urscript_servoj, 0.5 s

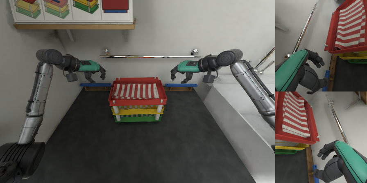R joints 48 47 -20 106 66 -73 -28, 584 -224 209, 31 -4 -95, 59 80 16, 35, tips 15 22 124, 24 72 126, 6 71 125, -10 41 66, -22 39 59. L joints 44 28 -6 106 50 -87 -33, 590 222 208, 30 7 -95, -64 76 -14, 35, tips 15 -22 124, 23 -72 125, 6 -72 125, -10 -41 65, -22 -39 59. Torso joints 200. Base. Head 0 33. Camera 167 0 512, 73 0 -68, 0 -100 0
servoj([0.8313, 0.8158, -0.3411, 1.8485, 1.1590, -1.2697, -0.4857]) # right
rq_move(163) # right
set_thumb([0.015, 0.022, 0.124]) # right
set_index([0.024, 0.072, 0.126]) # right
set_middle([0.006, 0.071, 0.125]) # right
set_ring([-0.010, 0.041, 0.066]) # right
set_little([-0.022, 0.039, 0.059]) # right
servoj([0.7626, 0.4885, -0.1031, 1.8467, 0.8665, -1.5203, -0.5681]) # left
rq_move(162) # left
set_thumb([0.015, -0.022, 0.124]) # left
set_index([0.023, -0.072, 0.125]) # left
set_middle([0.006, -0.072, 0.125]) # left
set_ring([-0.010, -0.041, 0.065]) # left
set_little([-0.022, -0.039, 0.059]) # left
set_torso([0.200])
set_base([0.000, 0.000, 0.0000])
set_head([0.0013, 0.5743])

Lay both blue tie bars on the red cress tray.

servoj([0.8062, 0.8148, -0.3219, 1.7773, 1.0456, -1.2220, -0.3194]) # right
rq_move(162) # right
set_ring([-0.010, 0.041, 0.065]) # right
set_little([-0.021, 0.039, 0.059]) # right
servoj([0.7472, 0.4834, -0.0688, 1.7683, 0.7703, -1.4526, -0.4572]) # left
set_little([-0.021, -0.039, 0.059]) # left
set_base([0.000, 0.000, 0.0001])
